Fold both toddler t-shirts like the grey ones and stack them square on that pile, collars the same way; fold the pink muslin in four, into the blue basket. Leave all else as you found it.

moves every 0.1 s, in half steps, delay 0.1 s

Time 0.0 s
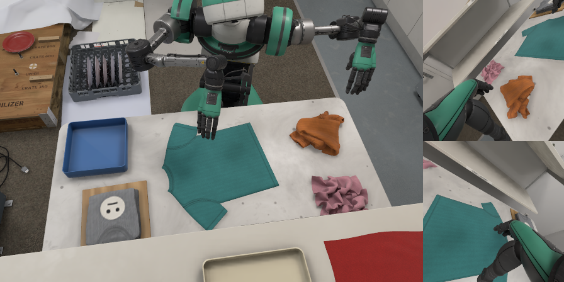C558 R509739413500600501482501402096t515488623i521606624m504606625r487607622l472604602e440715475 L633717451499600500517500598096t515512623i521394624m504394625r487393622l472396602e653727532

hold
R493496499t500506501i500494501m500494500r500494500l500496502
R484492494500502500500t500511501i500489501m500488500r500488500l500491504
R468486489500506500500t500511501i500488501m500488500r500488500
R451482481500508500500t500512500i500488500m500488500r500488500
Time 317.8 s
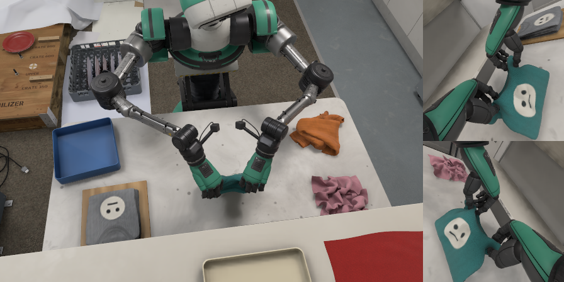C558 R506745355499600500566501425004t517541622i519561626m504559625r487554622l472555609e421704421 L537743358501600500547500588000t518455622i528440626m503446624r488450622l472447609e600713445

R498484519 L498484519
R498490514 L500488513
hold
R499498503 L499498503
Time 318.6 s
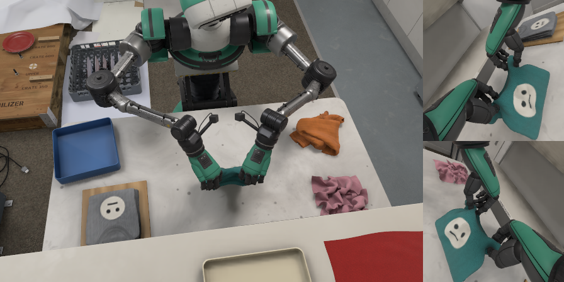C558 R506741359499600500566500425004t517541622i519561626m504559625r487554621l472555609e418702422 L536740363501600500547500588000t518455622i528440626m503446624r488450622l472448609e602712446

hold
hold
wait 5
R500496500 L501494502
R499490498 L500490500
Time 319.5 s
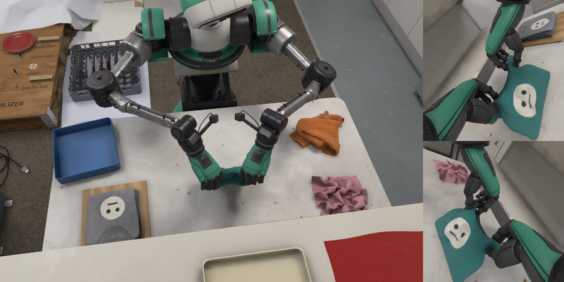C558 R506741359499600500566500425004t517541622i519561626m504559625r487554621l472555609e418702422 L536740363501600500547500588000t518455622i528440626m503446624r488450622l472448609e602712446

R501484497 L501484497
R501480497 L501480497
R501476497 L500476496
R503472496 L498474496
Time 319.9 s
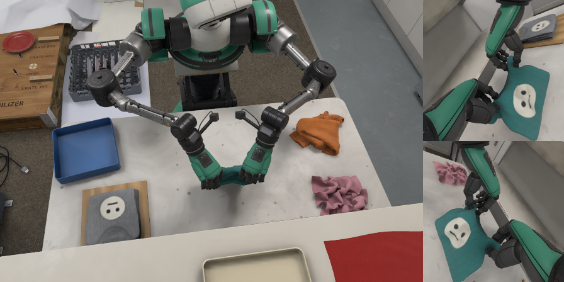C558 R506738358499600500566500425004t517541622i519561626m504559625r487554621l472555609e419702422 L536736362501600500547500588000t518455622i528440626m503446624r488450622l472448609e601711446

R503472496 L498472496
R501472497499498498500 L498470496
R501474497 L498472496
R500478496500500500500e506484499 L498478496
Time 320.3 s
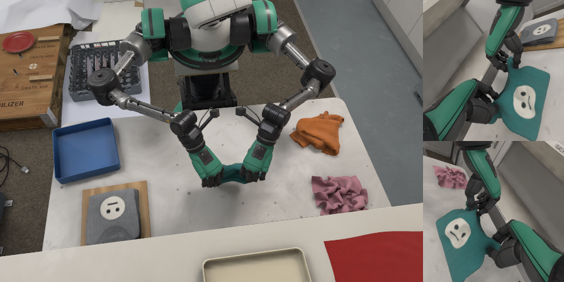C558 R506732357500600500567500426004t517541622i519561626m504559625r487554621l472555609e420700421 L536730361500600500547500588000t518455622i528440626m503446624r488450622l472448609e600708444

R501484497 L499484498
R502488499 L502488499
R500494500 L500494500
hold
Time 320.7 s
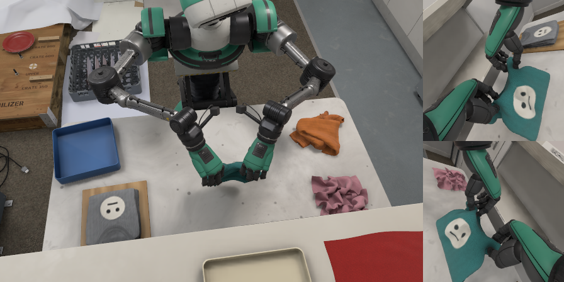C558 R507729357500600500567500426004t517541622i519561626m504559625r487554621l472555609e421697421 L536727361501600500547500588000t518455622i528440626m503446624r488450622l472448609e599707444

hold
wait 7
B500499500
B500494500
B500485500
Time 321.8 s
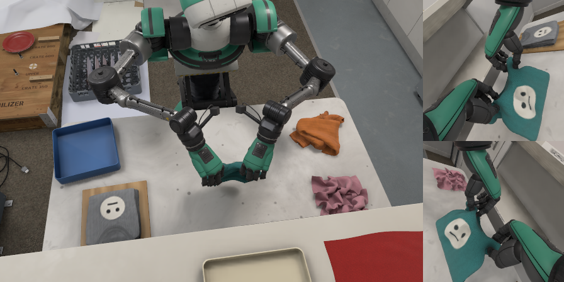C558 R507729357500600500567500426004t517541622i519561626m504559625r487554621l472555609e421697421 L536727360500600500547500588000t518455622i528440626m503446624r488450622l472448609e598706444

B500474500
B499465500
B499457500
B499450500
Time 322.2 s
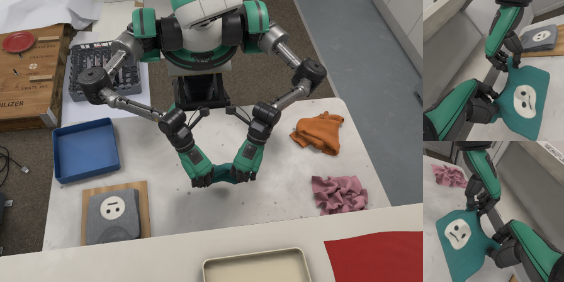C558 R497729355500600500567500426004t517541622i519561626m504559625r487554621l472555609e411697420 L526727359500600500547500588000t518455622i528440626m503446624r488450622l472448609e588706442

B499444500
B499440500
B499436500
B498433498
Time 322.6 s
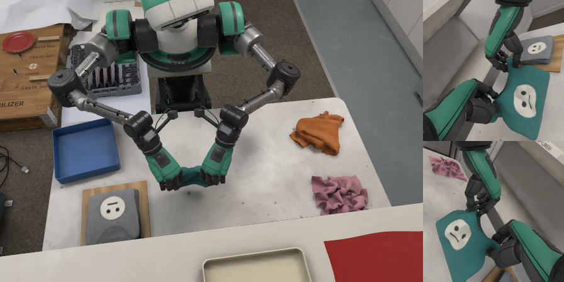C558 R473729352500600500567500426004t517541622i519561626m504559625r487554621l472555609e388697417 L503727356500600500547500588000t518455622i528440626m503446624r488450622l472448609e565707439

R490506494 B497433498
B498435499
B499438499
B499443500
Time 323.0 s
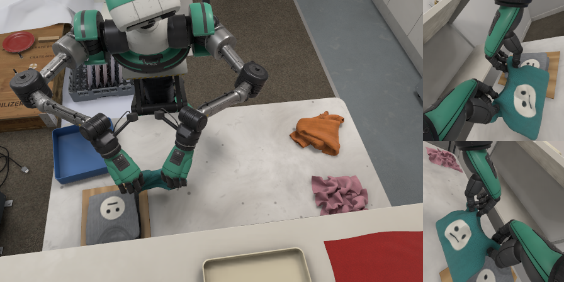C558 R444728349500600500567500426004t517541622i519561626m504559625r487554621l472555609e358698413 L473727353501600500547500588000t518455622i528440626m503446624r488450622l472448609e535706435

B499449500
B499456500
B500463502
B500470502
